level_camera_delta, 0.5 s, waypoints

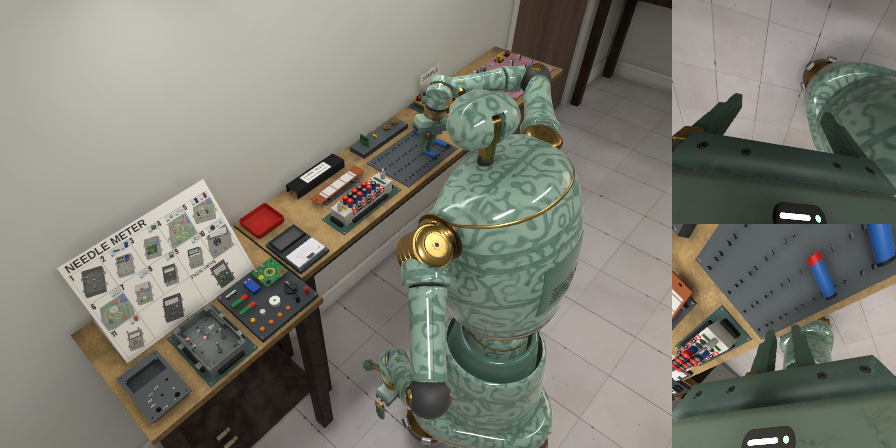R 216 1091 1392, -19 98 -10, 89 21 41, 22. L 69 1486 714, 0 100 0, 70 0 71, 110. Base. Camera 1983, -5 71 70, 100 7 0

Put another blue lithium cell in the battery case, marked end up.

R547531538549469508500
